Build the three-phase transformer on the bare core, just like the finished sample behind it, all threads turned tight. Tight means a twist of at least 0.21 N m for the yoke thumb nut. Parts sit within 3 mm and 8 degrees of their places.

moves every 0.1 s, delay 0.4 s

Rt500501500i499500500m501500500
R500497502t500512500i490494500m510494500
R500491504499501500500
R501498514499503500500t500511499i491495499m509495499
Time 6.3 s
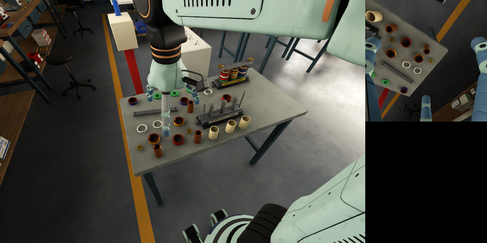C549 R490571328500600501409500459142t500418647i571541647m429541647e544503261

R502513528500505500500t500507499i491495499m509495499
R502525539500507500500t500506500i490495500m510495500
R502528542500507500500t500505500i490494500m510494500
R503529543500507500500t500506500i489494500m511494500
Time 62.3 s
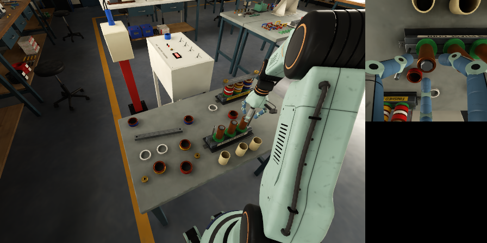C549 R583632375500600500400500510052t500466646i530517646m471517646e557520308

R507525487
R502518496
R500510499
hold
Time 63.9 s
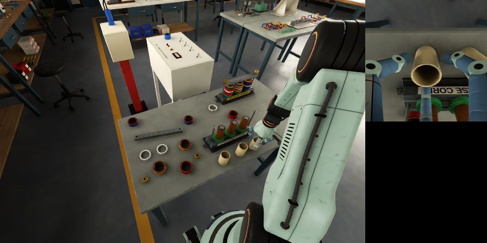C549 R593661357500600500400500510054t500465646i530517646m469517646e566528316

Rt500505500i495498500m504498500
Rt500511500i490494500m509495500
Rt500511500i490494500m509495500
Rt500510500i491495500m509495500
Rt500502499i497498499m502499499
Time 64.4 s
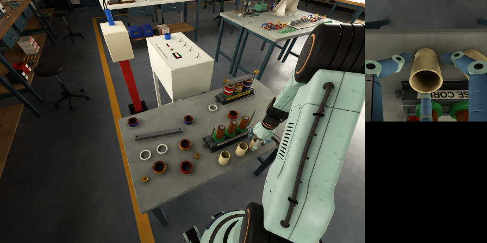C549 R593662357500600500400500510053t500466646i530517646m470517646e566528316

Rt500506497i491495495m508495496
Rt500511495i485491492m515491493
Rt500513495i483490492m516491493
R500498500i485491493
R500490500
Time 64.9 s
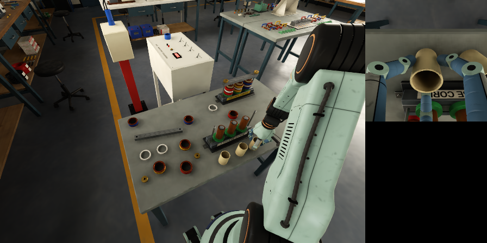C549 R593662357500600500400500510040t500473647i524514648m475515647e566528316

R500480500
R500466500
R499453502
R495448509
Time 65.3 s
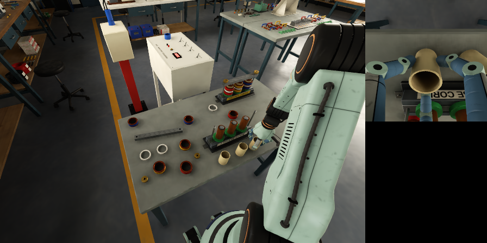C549 R593661357500600500400500510038t500473646i522513646m475514646e566527315

R491449518
R485458530
R480467538
R478474541
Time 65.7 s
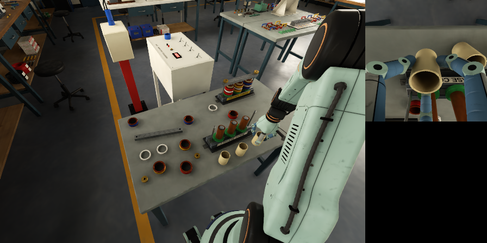C549 R592645358500600500400500510038t500473646i522513646m475514646e561519306

R479480539
R486494527
R493507514
R497508505
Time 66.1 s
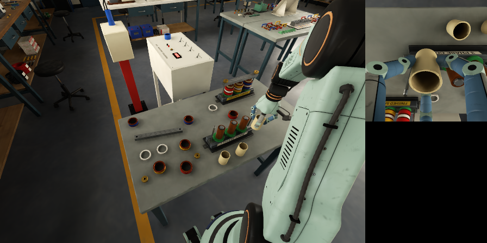C549 R586629369501600500400501510038t500473646i522513646m475514646e557517305

hold
hold
hold
R501506500
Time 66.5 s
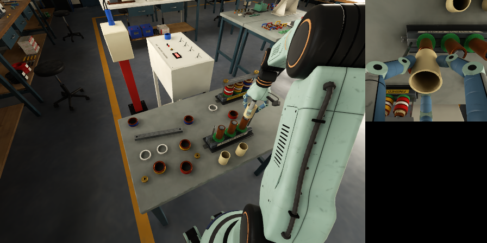C549 R580626381501600499400501510038t500473646i522513646m475514646e555521311

R501513500
R501516500
R501517500
R500522500
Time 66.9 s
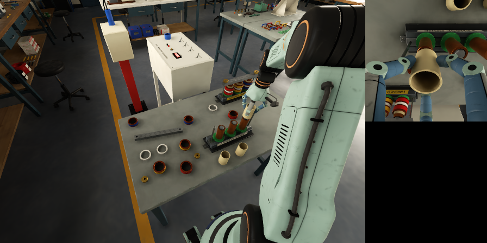C549 R580626381500600500400500510038t500473646i522513646m475514646e555522311

R500528500
R500531500
R500531500
R500523499
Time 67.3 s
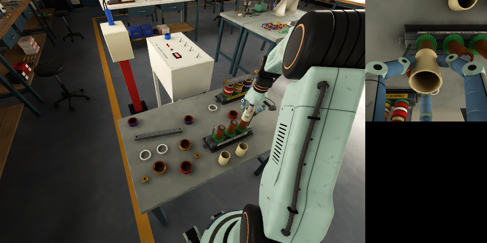C549 R580634381500600500400500510038t500473646i522513646m475514646e556524314

R500515499
R500507500
hold
hold
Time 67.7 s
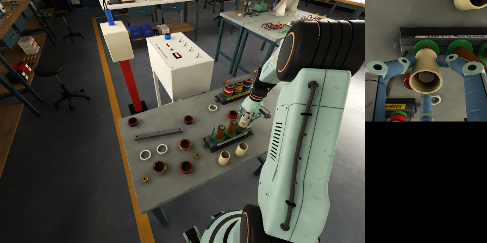C549 R580647381500600500400500510038t500473646i522513646m475514646e558529320

R500500500t500510496i489493495m512493495
R500499500t500503499i496498499m504497499
R500492500t500499500i501501500m499501500
R500481500t500497500i503502500m497502500
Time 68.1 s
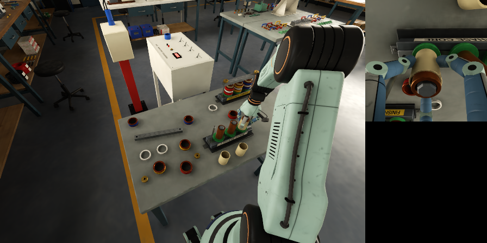C549 R580649381500600500400500510038t500473646i523513646m475514646e558530321

R499467499t500495500i504502500m496503500
R499457495t500492500i507504500m494504500
R495467479t500494500m497502500
R491483462i504502500
R489502453
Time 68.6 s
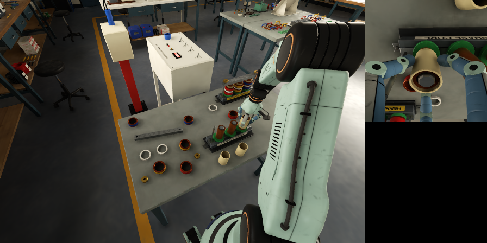C549 R580641381500600500400500510044t500470647i525515646m473516646e557526317

R489516452
R490521454
R491520458
R494518471
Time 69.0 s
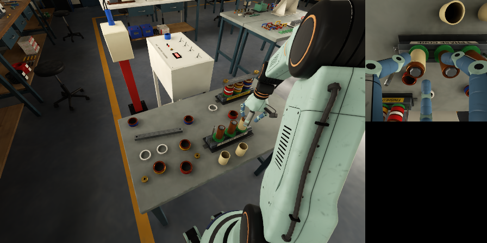C549 R577633370501600501400500510055t500464647i531518647m469518646e554519307

R497515487
R499510496
hold
hold
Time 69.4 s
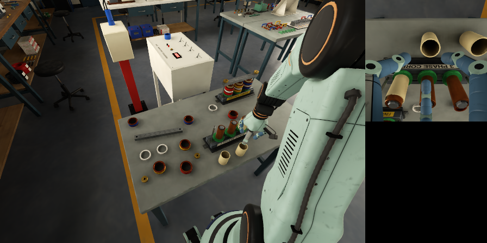C549 R573642350500600501400500510055t500464647i531518646m469518646e551513299

hold
R500509500
R500520500
R500531500
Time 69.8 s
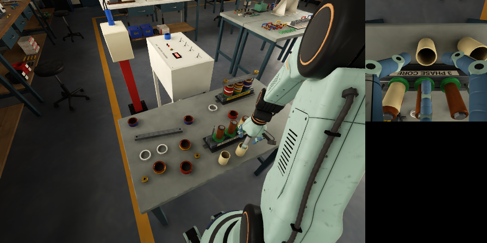C549 R573645349500600500400500510055t500464647i531518646m469518646e552514300

R500536500
R500531500
R500520500
R500509499
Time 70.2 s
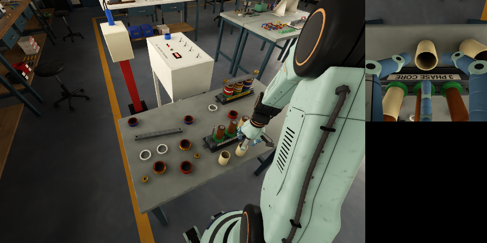C549 R573650349500600500400500510055t500464647i531518646m469518646e553516303

R500503499
R500500500
hold
Rt500506500i495497500m505497500
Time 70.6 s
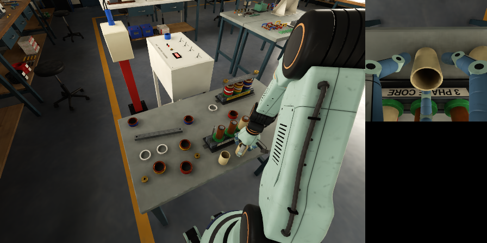C549 R573662349500600500400500510055t500464647i531518646m469518646e556523312

Rt500512500i490494500m510494500
Rt500512500i490494500
Rt500505500i496497500m504497500
Rt500503498i495497498m505497498
Rt500508496i488493495m512493495
R500499500t500513494i483491492m517491492
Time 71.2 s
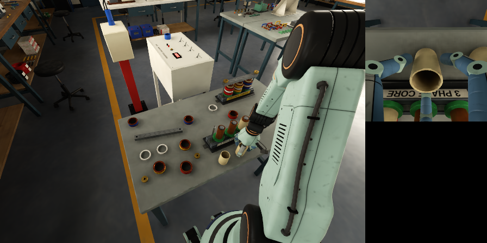C549 R573662349500600500400500510042t500472647i525515647m475515647e556523313

R500491500i484491492
R500480500m516491493
R500466500t500511496
R499454502
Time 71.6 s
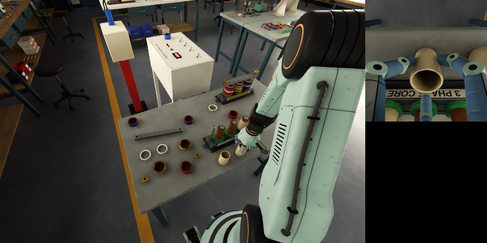C549 R573662349500600500400500510039t500473646i524514647m476514647e556523313

R497448509i485492493
R493450518500500501500
R488459530
R485467539
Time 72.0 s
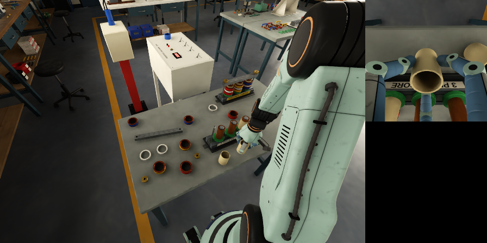C549 R573651349500600500400500510038t500474646i524513646m476514646e552516303

R483474543
R484480541
R489495527
R494506514
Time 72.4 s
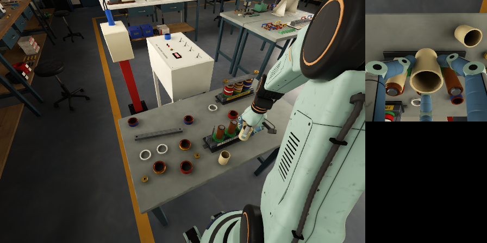C549 R569631358500600500400500510038t500474646i523514646m476513646e548512297

R498507505
hold
R500501500
hold
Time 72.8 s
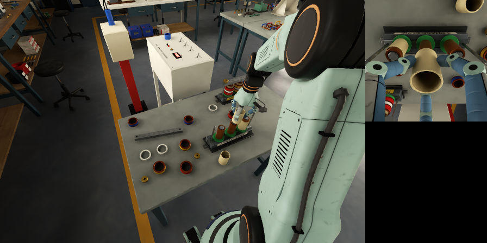C549 R563624372500600500400500510038t500474646i523514646m476513646e548515302

hold
hold
R501506500
R501512500
R501515500
